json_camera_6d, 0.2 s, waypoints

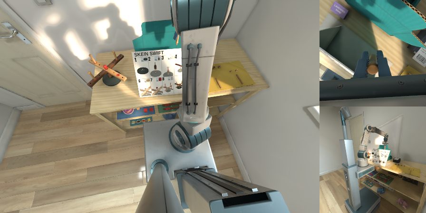R 98 -406 617, -19 25 95, 65 -70 31, 15. Base. Head -7 65. Camera 687, 0 -42 -91
{"arm": {"position": [0.098, -0.406, 0.617], "rotation": [-0.739, -0.674, 0.024, 0.645, -0.697, 0.313], "gripper": 0.015}, "base": [0.000, 0.000, 0.000], "head": [-0.122, 1.140]}

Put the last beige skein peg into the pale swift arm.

{"arm": {"position": [0.031, -0.402, 0.606], "rotation": [-0.804, -0.594, -0.013, 0.555, -0.759, 0.341], "gripper": 0.000}, "base": [0.000, 0.000, 0.000], "head": [-0.122, 1.139]}
